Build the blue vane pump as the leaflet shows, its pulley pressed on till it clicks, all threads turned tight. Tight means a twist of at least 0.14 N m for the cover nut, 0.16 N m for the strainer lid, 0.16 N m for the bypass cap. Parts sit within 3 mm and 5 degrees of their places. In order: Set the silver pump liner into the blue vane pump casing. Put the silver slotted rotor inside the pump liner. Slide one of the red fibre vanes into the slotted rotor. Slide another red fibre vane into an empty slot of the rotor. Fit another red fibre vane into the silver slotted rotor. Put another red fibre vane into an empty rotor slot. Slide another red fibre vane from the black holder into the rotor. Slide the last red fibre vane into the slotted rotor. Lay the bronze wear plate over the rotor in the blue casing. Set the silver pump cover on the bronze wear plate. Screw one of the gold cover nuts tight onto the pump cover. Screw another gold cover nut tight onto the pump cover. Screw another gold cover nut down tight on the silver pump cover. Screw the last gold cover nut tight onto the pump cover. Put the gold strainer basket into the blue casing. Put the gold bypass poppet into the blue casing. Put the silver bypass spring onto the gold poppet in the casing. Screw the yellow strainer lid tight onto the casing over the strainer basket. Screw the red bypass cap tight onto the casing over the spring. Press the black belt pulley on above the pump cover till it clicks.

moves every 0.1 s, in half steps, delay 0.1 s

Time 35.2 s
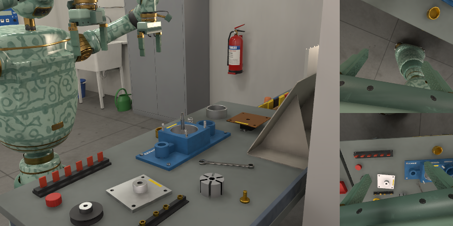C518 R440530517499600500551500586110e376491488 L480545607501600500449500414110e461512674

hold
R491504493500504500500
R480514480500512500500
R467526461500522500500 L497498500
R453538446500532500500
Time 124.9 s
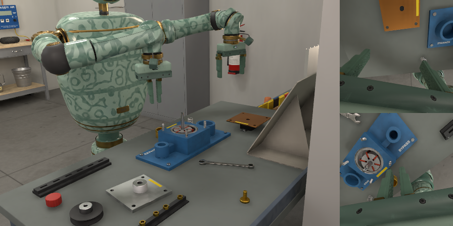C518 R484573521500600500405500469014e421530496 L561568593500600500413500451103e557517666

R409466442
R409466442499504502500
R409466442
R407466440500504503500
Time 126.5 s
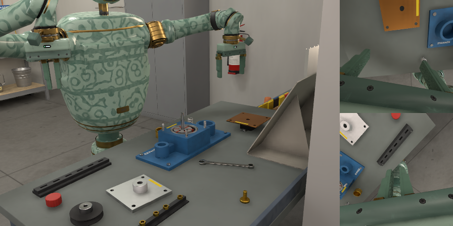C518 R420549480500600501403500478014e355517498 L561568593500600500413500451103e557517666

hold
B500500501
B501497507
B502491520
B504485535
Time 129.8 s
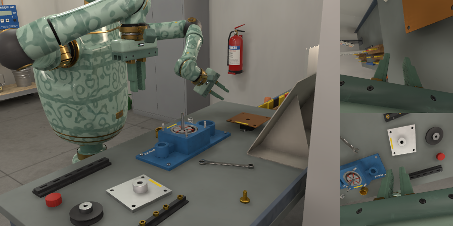C518 R479549465499600500428499431014e414517447 L557591596579557522444582486028e526525646

L485522415497542478500
L487514445498528486500
L492506474498514493500
L496502492500506497500
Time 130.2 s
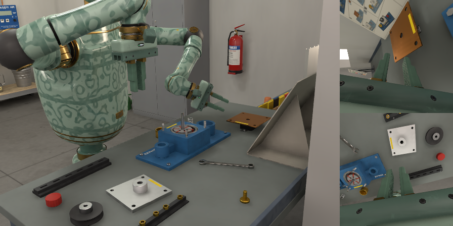C518 R479549465499600500428500431014e414517447 L554596578590543497457590501028e526533637

hold
hold
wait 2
L502498501
hold
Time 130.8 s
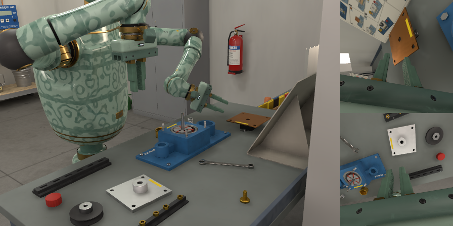C518 R479549465499600500428500431014e414517447 L554597577591542494458591502028e526534636

L500500503
hold
hold
hold
L501510498
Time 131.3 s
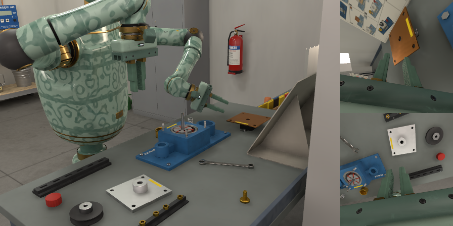C518 R479549465499600500428500431014e414517447 L554597577591542494458591502028e526534636

L503524500
L506538499e496538502
L510546500e494550508
L520538500e495534504
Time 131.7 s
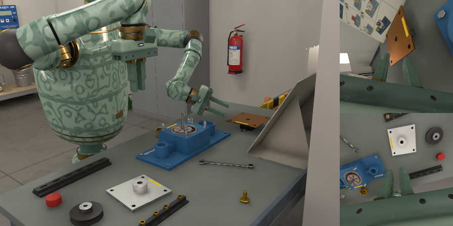C518 R479549465499600500428500431014e414517447 L555601577591542494458591502028e526538636

L526528500
L528518497
L528514499500500500492e499510502
L526504500499500494500
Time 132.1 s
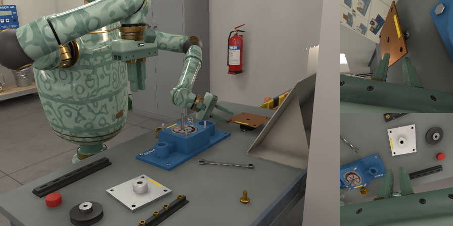C518 R479549465499600500428500431014e414517447 L560608577591542495458591502028e525543636

L520492500498500486500
L511478499497500478500
L503470500498500473500
L500472500498500476500
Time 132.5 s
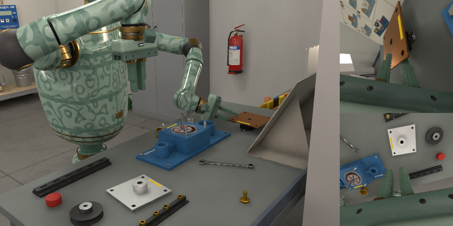C518 R479549465499600500428500431014e414517447 L565607576594534495466594501020e525545636

L499482502499500484500
L499490502
L499494502500500497500
hold
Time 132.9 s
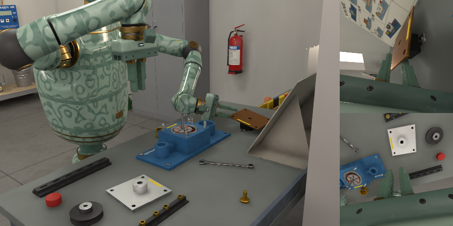C518 R479549465499600500428500431014e414517447 L565603576597522494478598501020e524548636

L498498499500500500480
L498500499
hold
hold
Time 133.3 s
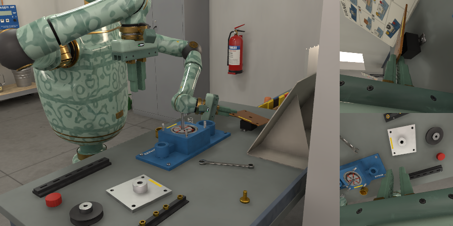C518 R479549465499600500428500431014e414517447 L565604576597522495478597501004e524548636

L499494502
hold
hold
hold
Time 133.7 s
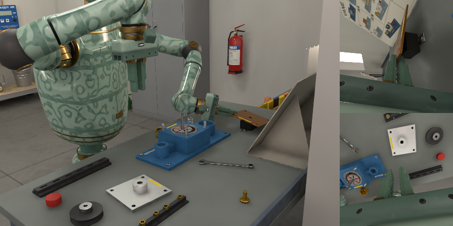C518 R479549465499600500428500431014e414517447 L565603576597523494477597501004e524548636

hold
hold
L498494499
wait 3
L499488502499500489500
L499478502499500482500
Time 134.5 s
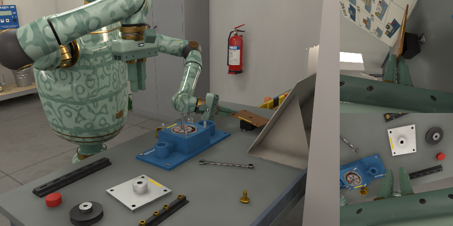C518 R479549465499600500428500431014e414517447 L565603576597523494477597501004e524548636

L499470502498500473500e495514496
L499466502498500470500
L498470499498500476500
L497478498498502483500
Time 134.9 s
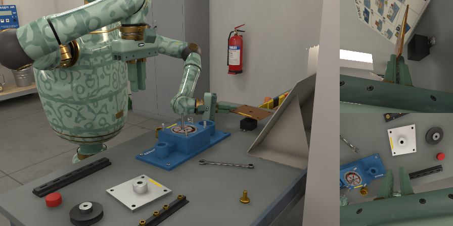C518 R479549465499600500428500431014e414517447 L565599577599510495490599500004e523550636

L494478495499506489500
L487474490498512493500
L478474483498522496500
L468478475498532496500e506476518
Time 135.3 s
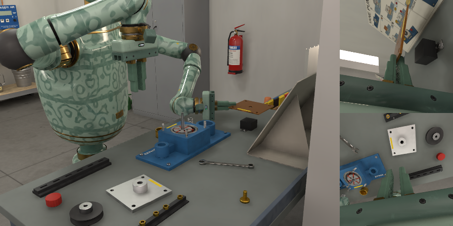C518 R479549465499600500428500431014e414517447 L563594575599501490499600499004e523550636

L464478472500536497500e506480522
L462478471500534497500e504482521
L462478471498534496500e502482520
L462480471498536496500e502480520
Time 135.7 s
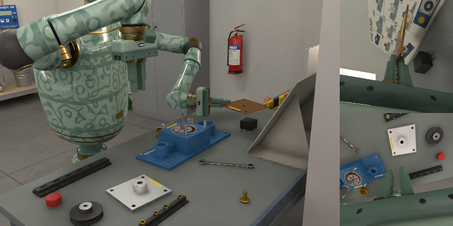C518 R479549465499600501428500431014e414517447 L557591570595501468499600500004e525544641

L462480471498536496500e502480520
L461480472497534498500e501480518
L461478472497534498500e501478521
L459478471498536496500e501478521
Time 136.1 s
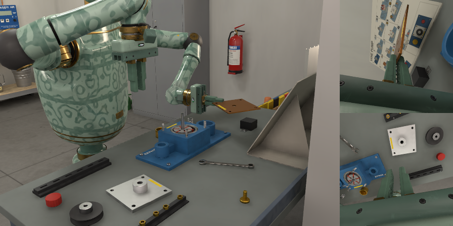C518 R479549465499600500428500431014e414517447 L548587563581501441499600500004e525538644

L458480472497536498500e500484520
L460478474497534498500e499482517
L457478474497534498500e499484517
L457478474497534498500e498488516
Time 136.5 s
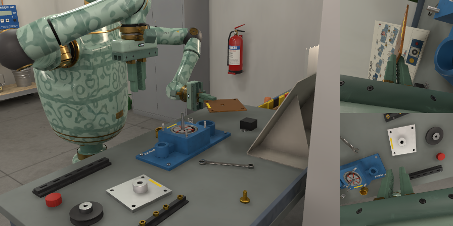C518 R479549465499600501428500431014e414517447 L540583557562501422499600500004e526533648

L457482474498534499500e498490516
L457482474497536498500e498492516
L456488476496536499500e499498512
L457492477496534499500e498506509
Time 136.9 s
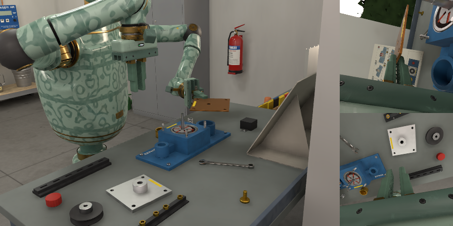C518 R479549465499600500428500431014e414517447 L531580552542501409500600501004e525529651

L457496477497534500500e499508504
L457498477497536500500e499512504
L459498478496534499500e500516500
L464498482496530499500e500516497
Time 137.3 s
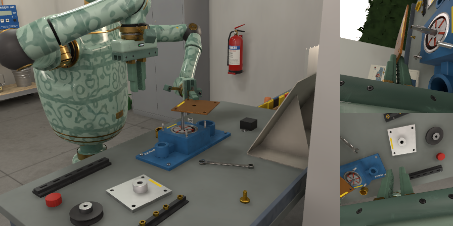C518 R479549465499600500428500431014e414517447 L521580546512501401500600501004e525529652

L471498488497522500500e500514497
L483496492497512500500e500512500
L491496495496506502500e500512500
L496496499496502502500
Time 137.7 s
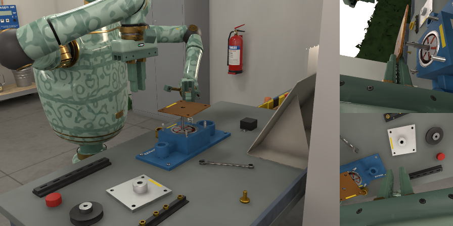C518 R479549465499600501428500431014e414517447 L515580543495501400501600501004e525531651

L499496502
L499496502496500502500
hold
hold
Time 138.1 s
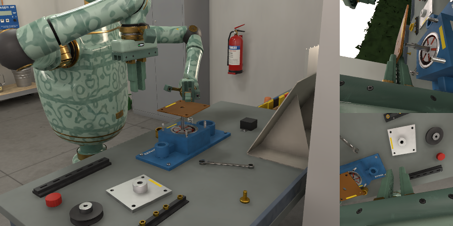C518 R479549465499600500428500431014e414517447 L515580543494501400500600501004e525532652

hold
hold
L497496500494500501500
hold
hold
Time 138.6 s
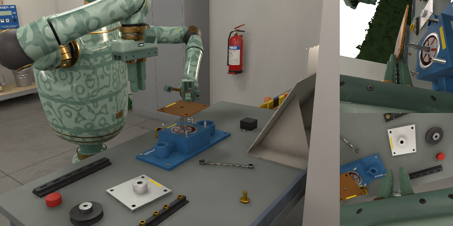C518 R479549465499600500428500431014e414517447 L515580543494500400500600500004e525532652

hold
L498500503496502502500
L499506504493502502500e498518506
L499518504493502502500e496534512
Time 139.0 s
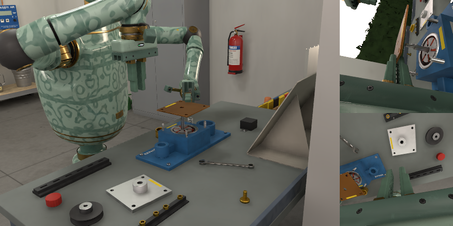C518 R479549465499600500428500431014e414517447 L515581544493499400499600499004e525532651

L501530506e493544512
L499538504496502502500e493548509
L499540502e491550508
L499538502e489546507
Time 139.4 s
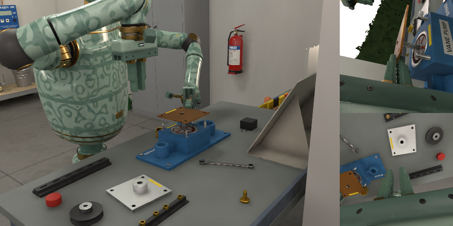C518 R479549465499600500428500431014e414517447 L515588544491497400498600497004e524540653

L499530502e492536501
L499528502e495522496
L499532502e498512496
L499530502e500502497
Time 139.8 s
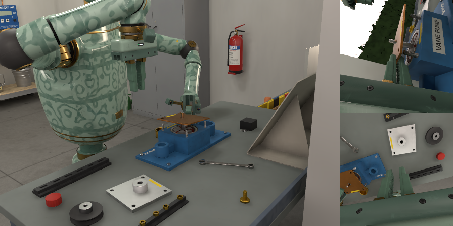C518 R479549466499600500428500431014e414517447 L515592544492492401498600492004e522549653

L500528503e501498498
Le503494500
hold
hold
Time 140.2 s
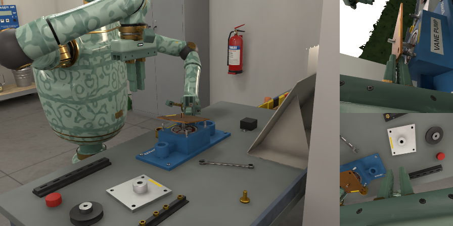C518 R479549466499600500428500431014e414517447 L515593544492491401497600491005e522550652

hold
L500520503
L500514503
L500502503
L499490502
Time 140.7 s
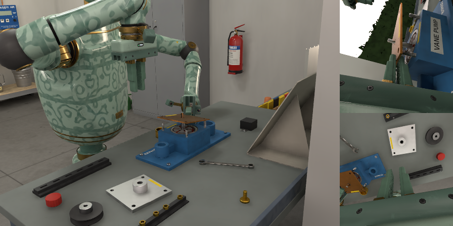C518 R479549465499600500428500431014e414517447 L515593544492492401497600492005e522550652

L499484502
L499480502
L500480500
L498480499
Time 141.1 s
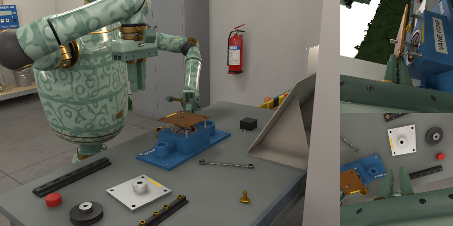C518 R479549465499600501428500431014e414517447 L515590544492498400498600498004e523545654

hold
L499492502
hold
hold
L497500500
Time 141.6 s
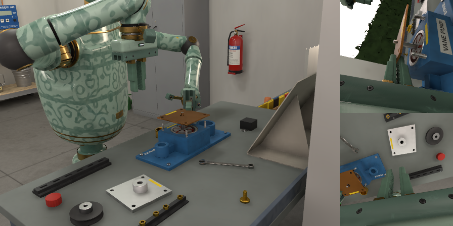C518 R479549465499600500428500431014e414517447 L515588544492497400498600498004e523544655

L499504502
hold
hold
L497496500497500500500
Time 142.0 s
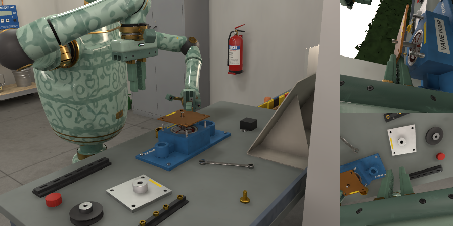C518 R479549465499600500428500431014e414517447 L515589544492497400498600498004e523545655

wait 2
L500498500
L500502500
L497506500
L497510500
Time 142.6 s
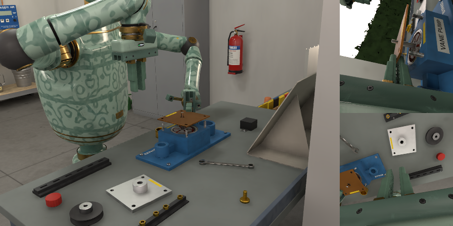C518 R479549465499600500428500431014e414517447 L515590544492498400499600498004e523545655

L499512502
L499516502
L499518502
L497516500
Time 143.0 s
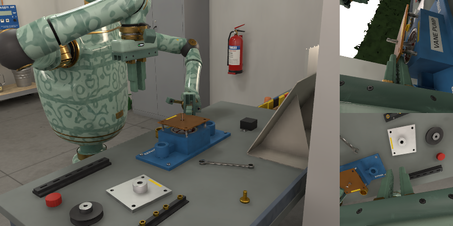C518 R479549465499600500428500431014e414517447 L515593544492498400499600498004e522547654

L499510502
L499506502
hold
hold
